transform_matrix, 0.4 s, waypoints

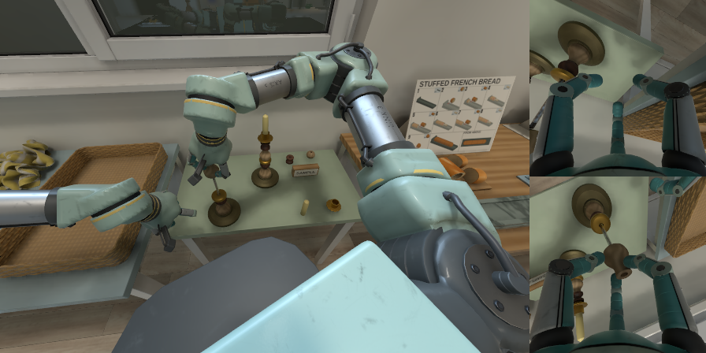R 477 -76 970, 42 8 -90, 85 32 43, 31, tips 0 -30 147, 16 9 146, -21 9 148. L 455 56 852, 40 -19 -90, -41 84 -36, 50, tips 0 33 147, 29 -17 147, -29 -16 147. Base. Head -29 48. Camera 95 -38 1318, 59 -32 -74, -48 -88 0
right matrix: -0.324 0.847 0.423 0.477 0.944 0.319 0.085 -0.076 -0.063 0.426 -0.902 0.970; gripper: 0.031; thumb: 0.000 -0.030 0.147; index: 0.016 0.009 0.146; middle: -0.021 0.009 0.148
left matrix: -0.819 -0.413 0.398 0.455 -0.514 0.837 -0.191 0.056 -0.254 -0.360 -0.898 0.852; gripper: 0.050; thumb: 0.000 0.033 0.147; index: 0.029 -0.017 0.147; middle: -0.029 -0.016 0.147
base: 0.000 0.000 0.000
head: -0.501 0.835

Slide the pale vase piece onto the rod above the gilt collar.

right matrix: -0.323 0.845 0.425 0.477 0.944 0.322 0.079 -0.077 -0.070 0.427 -0.902 0.928; gripper: 0.016; index: 0.007 0.008 0.143; middle: -0.013 0.008 0.146
left matrix: -0.819 -0.413 0.398 0.455 -0.514 0.837 -0.190 0.056 -0.254 -0.360 -0.898 0.852; thumb: 0.000 0.034 0.147; index: 0.029 -0.018 0.147; middle: -0.029 -0.017 0.147
head: -0.499 0.835
